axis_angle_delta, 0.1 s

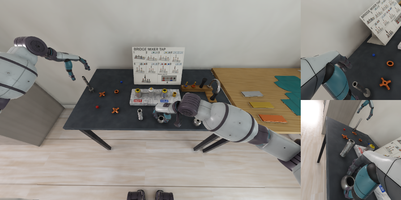R 525 -64 816, 1 1 -100, 59 81 1, 35, tips 22 27 153, 34 82 154, 9 83 154. L 784 502 975, 1 0 -100, -93 36 -1, 105, tips 22 5 153, 34 -120 155, 9 -120 154. Base. Head 1 52. Camera 204 1 1407, 62 1 -78, 2 -100 0

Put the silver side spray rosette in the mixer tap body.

right position: 1.2 -0.6 3.1; rotation: 0.00 0.00 -1.00 1.0; gripper: 2.0; thumb: 0.1 1.0 -0.2; index: -0.1 -0.4 -0.1; middle: 0.0 -0.6 -0.2
left position: 0.0 0.0 0.0; gripper: 8.7; thumb: 0.0 -1.1 0.0; index: 0.0 1.0 0.0; middle: 0.0 1.0 0.0
base: 0.0 0.0 0.0
